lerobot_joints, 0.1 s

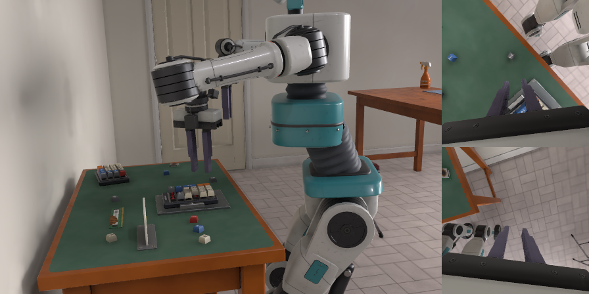R joints 101 91 -99 123 -89 93 -143, 327 -411 912, 0 0 -100, -9 -100 0, 33. L joints 79 36 -90 124 80 -86 -18, 331 92 845, -2 -7 -100, -96 28 0, 31. Torso joints 334. Base. Camera 71 1297 1181, 16 -96 -22, -99 -16 -4
{"right_j1.pos": 101.1, "right_j2.pos": 91.3, "right_j3.pos": -98.5, "right_j4.pos": 123.0, "right_j5.pos": -88.6, "right_j6.pos": 92.5, "right_j7.pos": -143.4, "right_grip.pos": 26, "left_j1.pos": 79.3, "left_j2.pos": 36.2, "left_j3.pos": -90.4, "left_j4.pos": 124.4, "left_j5.pos": 80.3, "left_j6.pos": -85.5, "left_j7.pos": -17.9, "left_grip.pos": 24, "t1.pos": 334.0, "forward.pos": 0.0, "left.pos": 0.0, "turn_left.pos": 0.0}

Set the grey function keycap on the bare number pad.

{"right_j1.pos": 101.1, "right_j2.pos": 91.4, "right_j3.pos": -98.5, "right_j4.pos": 123.0, "right_j5.pos": -88.7, "right_j6.pos": 92.5, "right_j7.pos": -143.4, "right_grip.pos": 26, "left_j1.pos": 76.5, "left_j2.pos": 30.7, "left_j3.pos": -89.3, "left_j4.pos": 124.0, "left_j5.pos": 75.9, "left_j6.pos": -85.5, "left_j7.pos": 9.5, "left_grip.pos": 24, "t1.pos": 334.0, "forward.pos": -0.1, "left.pos": 0.1, "turn_left.pos": 0.0}
